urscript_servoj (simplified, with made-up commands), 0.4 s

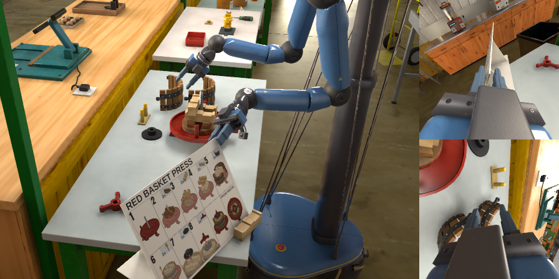R joints -12 3 100 0 -64 -87, 580 -108 927, 61 13 -78, 77 12 62, 46. L joints 15 -23 116 -72 -58 46, 359 474 1012, 32 92 -23, 77 -40 -50, 22. Torso joints 765. Base. Camera 225 1673 1761, 11 -84 -53, -99 -15 3
right: servoj([-0.2099, 0.0466, 1.7429, 0.0037, -1.1140, -1.5270])
right: rq_move(131)
left: servoj([0.2551, -0.3946, 2.0283, -1.2577, -1.0131, 0.8106])
left: rq_move(195)
set_torso([0.765])
set_base([0.000, 0.000, 0.0000])

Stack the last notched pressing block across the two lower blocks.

left: servoj([0.3594, -0.3494, 1.9780, -1.2283, -0.9129, 0.7761])
set_base([0.000, 0.000, -0.0001])
